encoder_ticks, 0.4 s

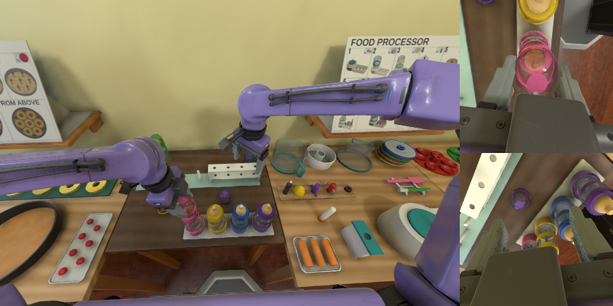R joints 144 22 51 105 -20 -83 125, 445 -74 253, 1 0 -100, -70 -72 0, 78. L joints 140 56 55 138 -37 -78 -6, 328 122 209, -2 -23 -97, -99 12 0, 50. Torso joints 786. Base. Camera 130 -3 641, 68 -2 -74, -4 -100 0
3681,2293,2624,3242,1822,1099,3473,78,3647,2685,2676,3619,1625,1164,1982,50,786,0,0,2048

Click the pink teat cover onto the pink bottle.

3682,2293,2624,3243,1822,1099,3473,78,3632,2687,2664,3625,1593,1182,1981,41,786,0,0,2048
